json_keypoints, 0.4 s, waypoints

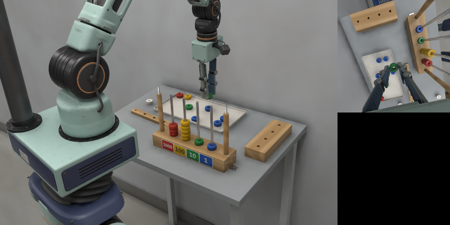R 513 58 160, 1 0 -100, -98 -18 -1, 29. Base. Camera -379 -819 781, 55 68 -49, 75 -66 -7
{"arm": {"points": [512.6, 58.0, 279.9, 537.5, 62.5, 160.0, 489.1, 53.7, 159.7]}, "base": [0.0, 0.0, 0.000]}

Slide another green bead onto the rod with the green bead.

{"arm": {"points": [404.2, -10.5, 368.0, 424.3, -6.8, 247.9, 382.7, -14.3, 248.1]}, "base": [-0.1, -0.2, 0.000]}
